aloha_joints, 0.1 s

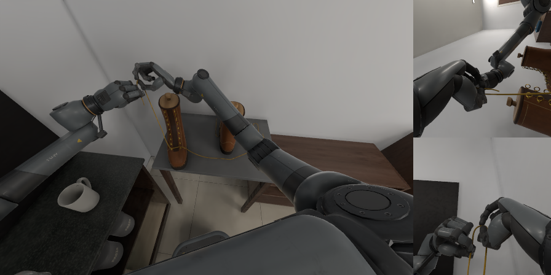R joints 45 17 -17 81 123 -40 -38, 649 97 387, -5 98 -19, 53 18 83, 0, tips 17 39 107, 25 54 109, 6 44 69, -13 41 61. L joints 39 60 -44 91 -2 44 32, 626 91 347, 62 -72 -31, 37 62 -69, 0, tips 17 -40 108, 24 -50 109, 6 -45 65, -13 -42 58. Torso joints 635. Base. Camera 125 -21 631, 62 -17 -76, -27 -96 0
[0.673, 1.043, -0.773, 1.590, -0.042, 0.768, 0.567, 0.00, 0.017, -0.040, 0.108, 0.024, -0.050, 0.109, 0.006, -0.045, 0.065, -0.013, -0.042, 0.058, 0.790, 0.304, -0.296, 1.415, 2.145, -0.690, -0.655, 0.00, 0.017, 0.039, 0.107, 0.025, 0.054, 0.109, 0.006, 0.044, 0.069, -0.013, 0.041, 0.061, 0.635, 0.000, 0.000, 0.000]

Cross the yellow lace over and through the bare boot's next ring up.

[0.673, 1.043, -0.773, 1.590, -0.042, 0.768, 0.567, 0.00, 0.018, -0.044, 0.106, 0.024, -0.046, 0.107, 0.006, -0.045, 0.065, -0.013, -0.041, 0.059, 0.790, 0.304, -0.296, 1.415, 2.144, -0.690, -0.655, 0.04, 0.018, 0.032, 0.107, 0.026, 0.062, 0.109, 0.006, 0.044, 0.075, -0.013, 0.041, 0.066, 0.635, 0.000, 0.000, 0.000]
